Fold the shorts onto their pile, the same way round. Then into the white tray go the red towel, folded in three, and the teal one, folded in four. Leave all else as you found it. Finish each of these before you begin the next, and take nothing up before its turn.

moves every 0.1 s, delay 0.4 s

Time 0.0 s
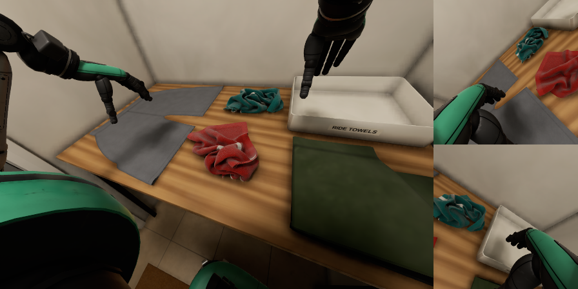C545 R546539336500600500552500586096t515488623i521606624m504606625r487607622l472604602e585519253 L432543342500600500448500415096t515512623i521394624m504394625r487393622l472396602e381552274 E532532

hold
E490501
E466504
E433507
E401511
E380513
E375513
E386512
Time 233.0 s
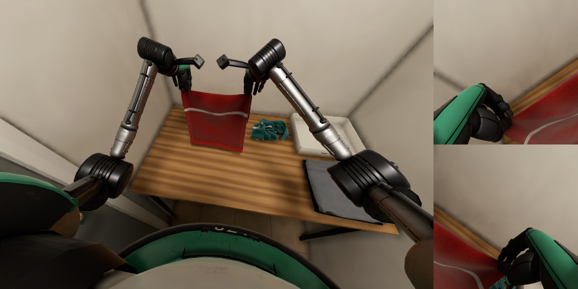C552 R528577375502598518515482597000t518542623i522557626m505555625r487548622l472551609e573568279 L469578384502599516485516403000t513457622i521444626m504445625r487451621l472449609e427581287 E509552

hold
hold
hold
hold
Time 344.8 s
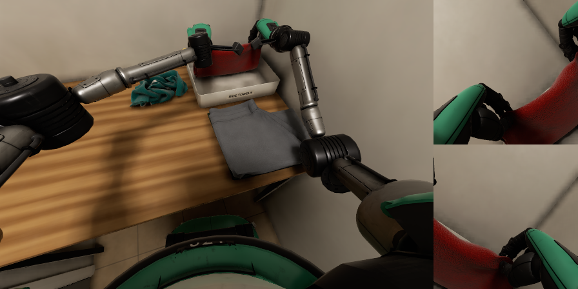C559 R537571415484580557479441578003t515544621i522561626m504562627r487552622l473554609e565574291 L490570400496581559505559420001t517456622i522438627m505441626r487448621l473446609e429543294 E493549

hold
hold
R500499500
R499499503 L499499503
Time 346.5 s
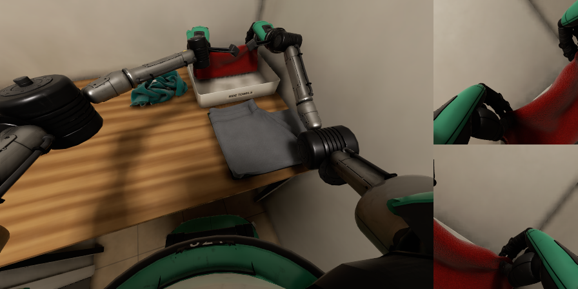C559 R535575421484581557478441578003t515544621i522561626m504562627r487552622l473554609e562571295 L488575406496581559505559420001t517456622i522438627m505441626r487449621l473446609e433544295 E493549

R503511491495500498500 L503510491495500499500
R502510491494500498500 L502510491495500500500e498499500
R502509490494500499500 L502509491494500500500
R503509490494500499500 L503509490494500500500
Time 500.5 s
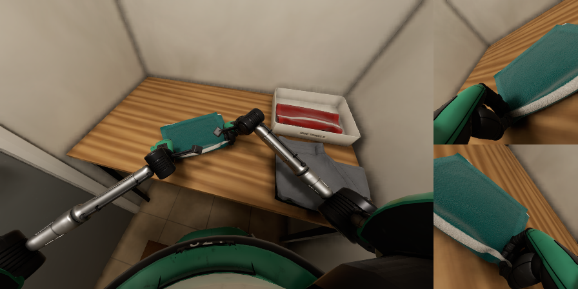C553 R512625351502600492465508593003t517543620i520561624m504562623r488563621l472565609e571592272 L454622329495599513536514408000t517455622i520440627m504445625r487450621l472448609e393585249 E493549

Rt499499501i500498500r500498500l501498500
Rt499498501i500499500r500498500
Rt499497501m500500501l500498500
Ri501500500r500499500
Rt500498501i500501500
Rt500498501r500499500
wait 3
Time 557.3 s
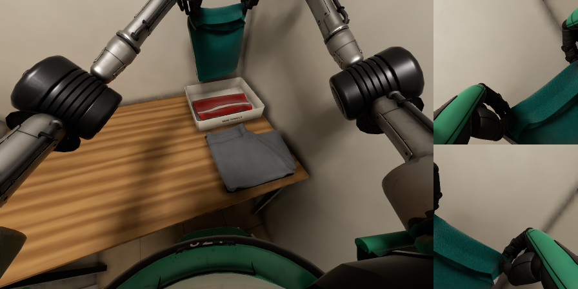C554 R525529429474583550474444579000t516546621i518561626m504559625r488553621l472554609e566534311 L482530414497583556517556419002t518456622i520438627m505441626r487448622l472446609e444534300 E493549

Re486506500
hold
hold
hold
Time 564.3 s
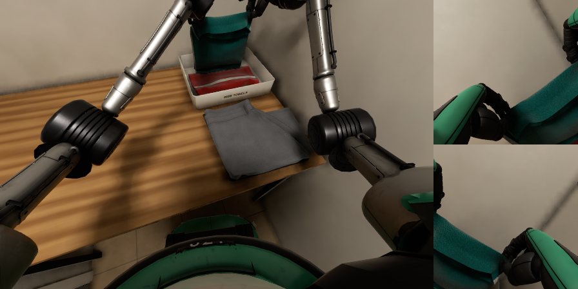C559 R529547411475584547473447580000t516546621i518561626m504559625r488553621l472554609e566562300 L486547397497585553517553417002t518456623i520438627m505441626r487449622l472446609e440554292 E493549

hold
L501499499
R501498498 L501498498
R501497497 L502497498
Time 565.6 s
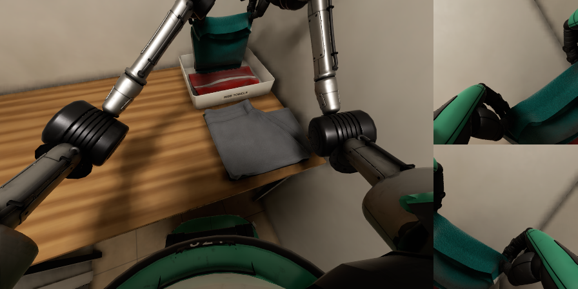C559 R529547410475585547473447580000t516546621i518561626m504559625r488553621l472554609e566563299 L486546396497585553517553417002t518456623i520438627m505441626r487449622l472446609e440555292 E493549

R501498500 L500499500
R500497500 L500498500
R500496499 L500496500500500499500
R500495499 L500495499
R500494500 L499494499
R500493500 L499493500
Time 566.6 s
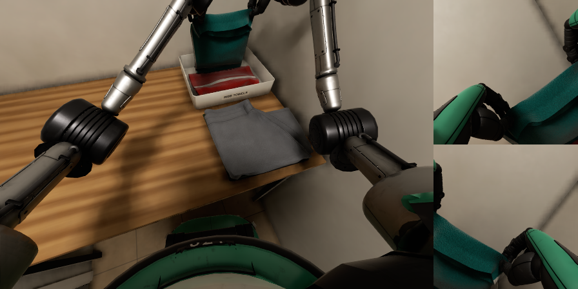C559 R529544410475584547473447580000t516546621i518561626m504559625r488553621l472554609e566562300 L486544396497585553518553417002t518456623i520438627m505441626r487449622l472446609e440554292 E493549

R499494500 L500494499
R499495499 L499495500
R500496499 L499496500
R500497500
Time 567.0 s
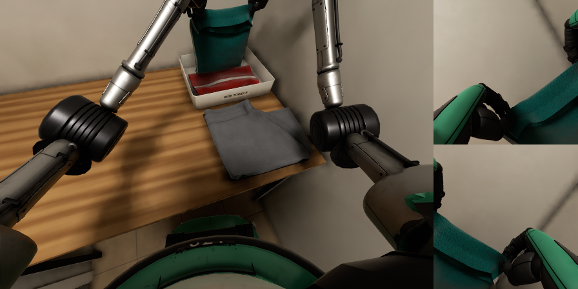C559 R529542410476585547472447580000t516546621i518561626m504559625r488553621l472554609e566560301 L486542396497585553518553417002t518456623i520438627m505441626r487449622l472446609e441552293 E493549

hold
hold
hold
hold
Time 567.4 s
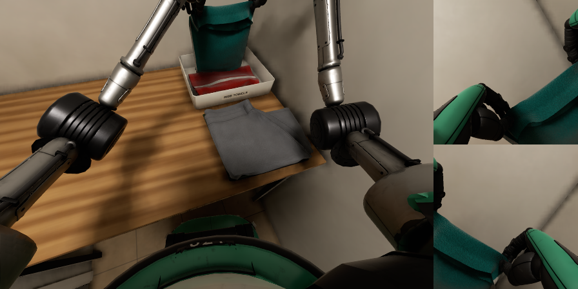C559 R529540410476585547472447580000t516546621i518561626m504559625r488553621l472554609e566559301 L486540396497585553518552417002t518456623i520438627m505441626r487449622l472446609e441551293 E493549

hold
hold
hold
hold
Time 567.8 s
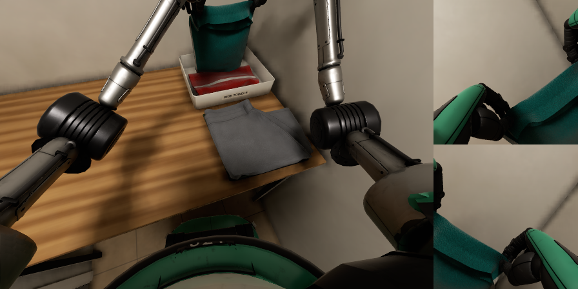C559 R529540411476585547472447580000t516546621i518561626m504559625r488553621l472554609e566559301 L486540396497585553518553417002t518456623i520438627m505441626r487449622l472446609e441551293 E493549

hold
hold
hold
hold
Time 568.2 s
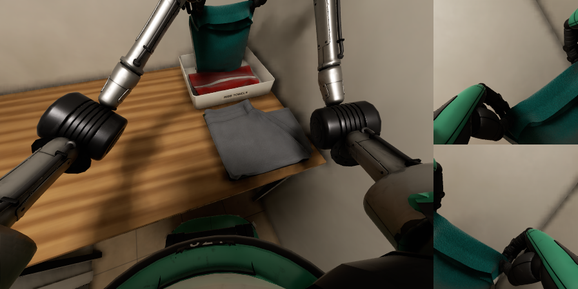C559 R529540411475585547472447580000t516546621i518561626m504559625r488553621l472554609e566559301 L486540396497585553518553417002t518456623i520438627m505441626r487449622l472446609e441551293 E493549

hold
R501500498 L500500499
R501501497499500500500 L501501498499500499500
R501503497498500499500 L501503496
R501504496497500499500 L502505495498500500500
R501506495497500499500 L502507495497501500500
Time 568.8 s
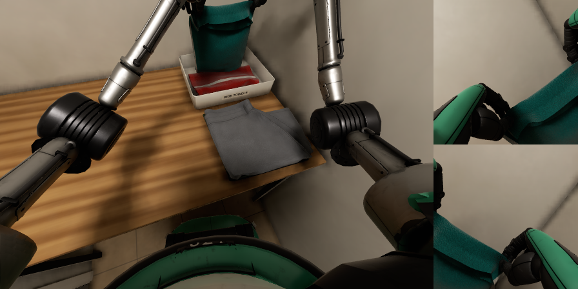C559 R529540411475585547472447580000t516546621i518561626m504559625r488553621l472554609e566559301 L486540396497585553518553417002t518456623i520438627m505441626r487449622l472446609e441551293 E493549

R502507494497500499500 L502507494496501499500
R502508494497500499500 L502507494496500499500
R502507494497500499500 L502506494497500500500
R502507494496500498500 L502507494497500500500
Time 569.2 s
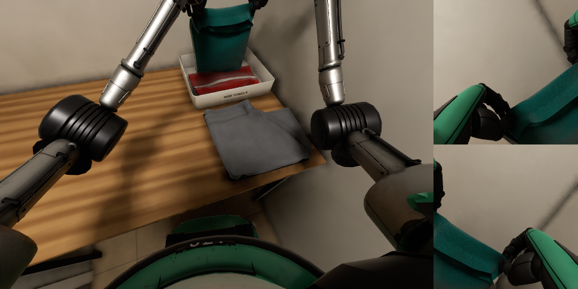C559 R529541409476586545472450582000t517546621i518561626m504559625r488553621l472554609e566559301 L486541395498586552518551416002t518456623i520438627m505441626r487449622l472446609e441552293 E493549

R502507494496500498500 L502508494496500499500
R502507495497499499500 L502507495496500499500
R502508495497499499500 L502507495496501499500
R502508495497500499500 L502507495497501499500
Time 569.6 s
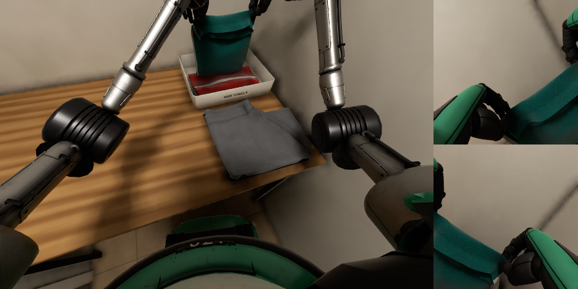C559 R530545407477588541471454584000t517546621i518561626m504559625r488553621l472554609e567561300 L487545393499588547518546413002t518456623i520438627m505441626r487449622l472446609e441554292 E493549

R501508494496500499500 L502508494497500500500
R501508494496500498500 L501508494496500500500
R501507495497500498500 L502508495496500499500e498500500
R502508495497500499500 L502507495496500499500
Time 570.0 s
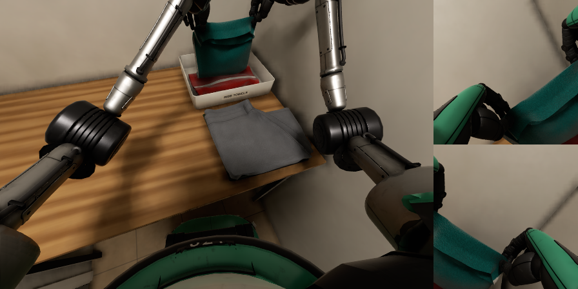C559 R531548404479591536469459586000t517546621i518561626m504559625r488553621l472554609e568561299 L488548390500591542518541411002t518456623i520438627m505441626r487449622l472446609e442555292 E493549

R502508495496500499500 L501507495496500499500
R502508495496500499500 L502508495496501499500
R501508495496499498500 L501509495497501500500
R501508496497499498500 L501508496497500500500
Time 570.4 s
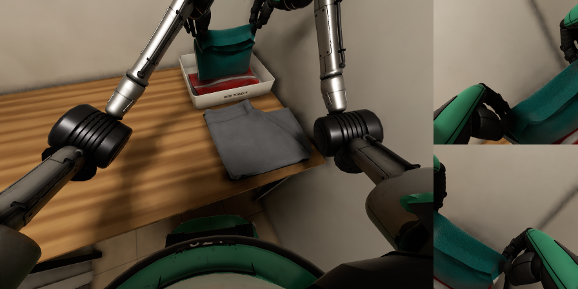C559 R532552402481593532469464588000t517546621i518560626m504559625r488553621l472554609e569562299 L489552388501593537518537409002t518457623i520438627m505441626r487449622l472446609e441556291 E493549

R502508496497500499500 L501508496496500499500
R502508496497500499500 L502508496496500499500
R501508496497500499500 L501509496497500500500
R501509497497500499500 L501509497497500500500
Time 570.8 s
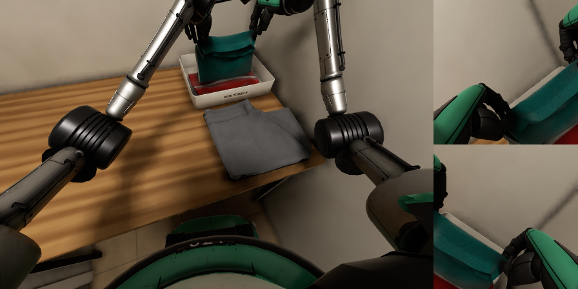C559 R532556400483595526467469589000t517546621i518560626m504559625r488553621l472554609e570563298 L490556386502595532517532407002t518457623i520438627m505441626r487449622l472446609e441557291 E493549

R501509497497500499500 L501509497497500499500
R501509497498500499500 L501509497498500499500
R500509497498500499500t504531481 L501509497498500500500
R500508497498500499500 L501508497498500500500t503465479
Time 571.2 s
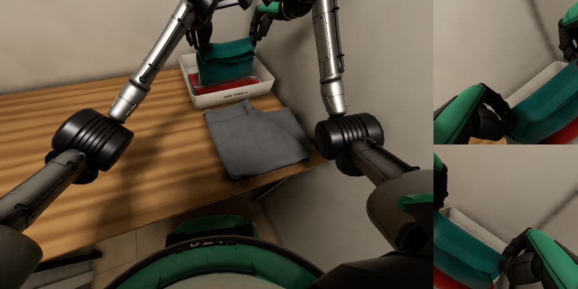C559 R533560398484596522467474591000t517546621i518560626m504559625r488553621l472554609e570564298 L490560384502596528518527405002t518457623i520439627m505442626r487449622l472446609e442558290 E493549

R500507498 L501507498498500499500
R501505498499500500500 L500505499
R501503499499500500500 L500503499499500500500
hold
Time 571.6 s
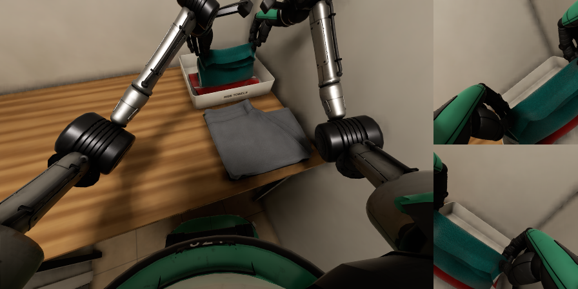C559 R534564397486597519466477591000t517545622i518560626m504559625r488553621l472554609e571565297 L491564383503597524518523404002t518457623i520439627m505442626r487449622l472446609e442560290 E493549

L500500499
hold
hold
L500500500
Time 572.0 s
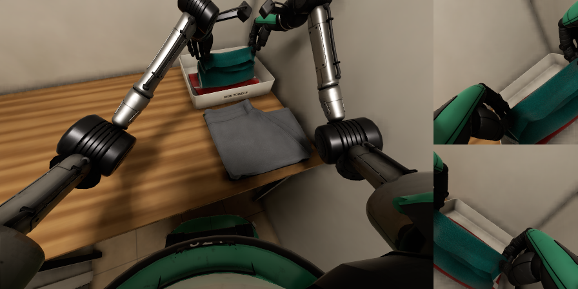C559 R534566396486598517466479592000t517545622i518560626m504559625r488553621l472554609e571566296 L491566382504597522518521404002t518457623i520439626m505442626r487449622l472446609e442561289 E493549

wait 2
R499501499 L500501499
R499503499 L500502499
R499505500499500499500 L500504500499501500500
R500506501 L500506501
R500507501 L499508501499500500500
R499508500499500500500 L499508500499500500500
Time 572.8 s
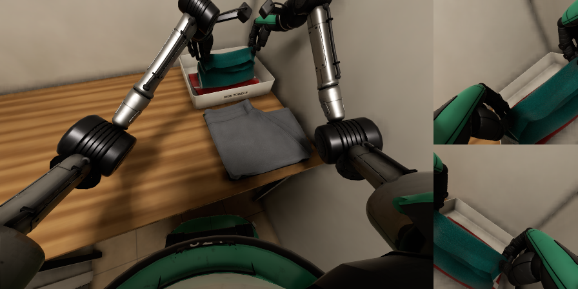C559 R534567396486598517466479592000t517545622i518560626m504559625r488553621l472554609e571566296 L491567382504598522518521404002t518457623i520439626m505442626r487449622l472446609e442561289 E493549

R499508501 L499507500
R499508502 L499507501
R499508503 L499508503
R499507504 L499507505
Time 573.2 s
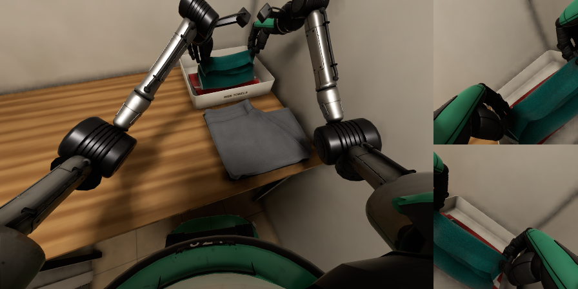C559 R534569396487598516466480592000t517545622i518560626m504559625r488553621l472554609e571566296 L491569382504598521517520403002t518457623i520439626m505442626r487449622l472446609e442562289 E493549

R498506505 L498507506
R498506506 L498506506
R498505507 L498506506
R498505507 L498505506
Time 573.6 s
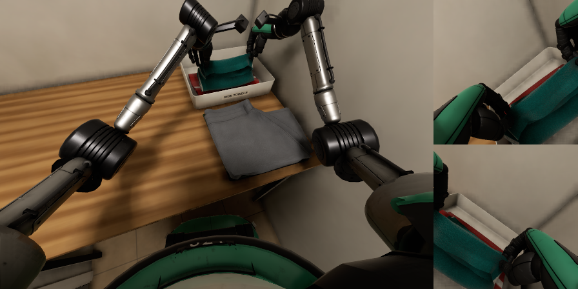C559 R533573397487598515466481592000t517545622i518560626m504559625r488553621l472554609e570567296 L490573383504598520517519403002t518457623i520439626m505442626r487449622l472446609e442563288 E493549

R497505506 L497505506
R497505506 L497505506
R498505506 L498504507e498495502
R498504507 L498504507e496493503
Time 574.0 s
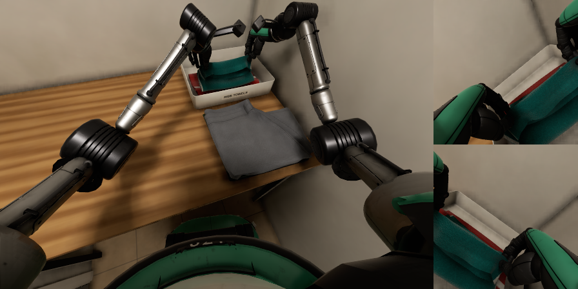C559 R532576400487598515466481592000t517545622i518560626m504559625r488553621l472554609e569567296 L490576386504598520517519403002t518457623i520439626m505442626r487449622l472446609e443562288 E493549

R498505507501500500500 L497504507e496494503
R497504507 L497504506501500500500e497495502
R497503506501500500500 L498504506e498497501
R498502505 L498502506
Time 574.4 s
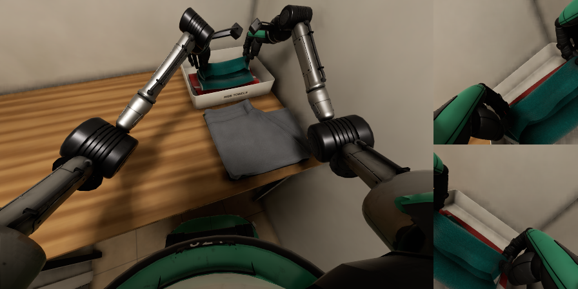C559 R531578403487598515466481592000t517545622i518560626m504559625r488553621l472554609e567565298 L489578388504598520517519403002t518457623i520439626m505442626r487449622l472446609e443561289 E493549

R499504504 L498503504
L499501503501500500500
R500500501
hold
